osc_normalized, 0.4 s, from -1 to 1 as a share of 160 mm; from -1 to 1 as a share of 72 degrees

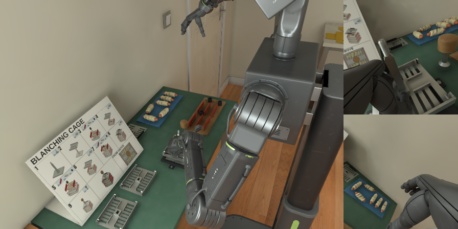R 461 -317 445, 0 0 -100, 100 0 0, 81, tips 13 -10 103, 18 89 104, 3 90 105, -11 90 102, -24 88 86. L 398 1 39, 0 -42 -91, -100 -1 0, 10, tips 15 -23 91, 15 -53 92, 5 -38 53, -9 -36 47, -18 -35 42. Base. Camera 15 759 855, 38 -71 -59, -90 -44 -5

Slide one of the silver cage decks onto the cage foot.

[0.000, 0.000, 0.000, 0.000, 0.000, 0.000, -1.00, 0.000, 0.000, 0.000, 0.000, 0.000, 0.000, 0.000, 0.000, 0.000, 0.000, 0.000, 0.000, 0.000, 0.000, 0.000, -0.002, 0.000, -0.059, 0.000, 0.000, 0.000, 1.00, 0.000, 0.000, 0.000, 0.000, 0.000, 0.000, 0.000, 0.000, 0.000, 0.000, 0.000, 0.000, 0.000, 0.000, 0.000, 0.000, 0.000, 0.000]
